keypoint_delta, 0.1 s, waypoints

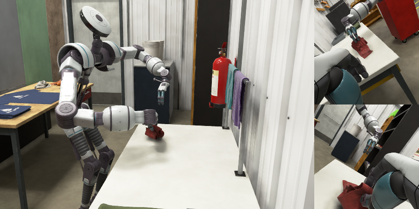R -26 617 1715, 9 87 48, 16 -49 86, 4, tips 23 50 152, 30 74 154, 6 75 154. L 37 579 2219, -3 98 -17, 13 17 98, 76, tips 21 -10 153, 30 -106 155, 6 -106 154. Base. Camera 1502, 0 26 97, 100 0 0

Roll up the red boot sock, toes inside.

R501503492501492518498494510t503527488i499479492m500490495 L500500499502500506500501497t500500500i500500500m500501500 B500500500
